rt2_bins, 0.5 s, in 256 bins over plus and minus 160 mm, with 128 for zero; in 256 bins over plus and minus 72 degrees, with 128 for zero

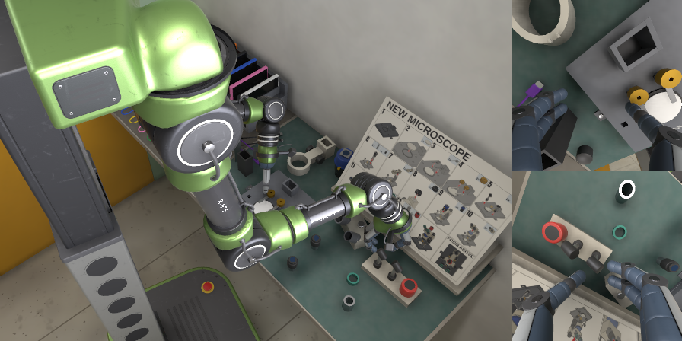R 535 -248 848, 1 0 -100, -79 61 -1, 30, tips 0 -24 146, 12 23 147, -12 23 146. L 395 149 768, -3 3 -100, -46 -89 -2, 83, tips 0 50 145, 12 -50 147, -12 -50 147. Base. Camera -60 -693 1991, 28 56 -78, 89 -45 0

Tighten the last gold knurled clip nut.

0 130 126 126 128 128 128 195 128 128 128 128 128 128 128 128 128 118 116 128 128 128 128 117 128 127 128 128 128 128 128 128 128 129 127 128
